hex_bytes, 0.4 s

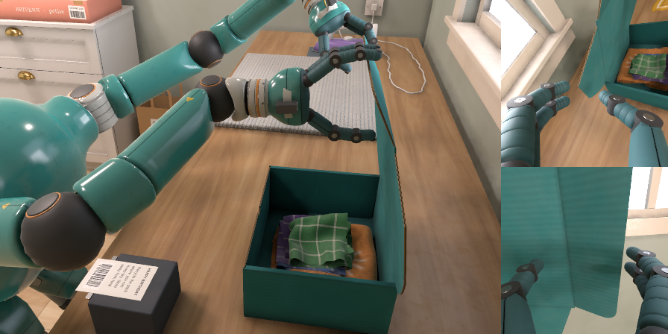R 173 253 609, 98 -9 -15, -8 -100 2, 112, tips 0 -65 146, 12 64 147, -12 64 147. L 224 293 905, 49 59 -64, -86 45 -24, 39, tips 0 29 145, 12 -28 146, -12 -28 147. Base. Camera 1382, 0 53 85, 100 0 0

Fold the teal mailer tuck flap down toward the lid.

8207FC83F8107FE7FF1B8800800800800800800800800800800800800800800800B0E800800800800800800800800800800800800
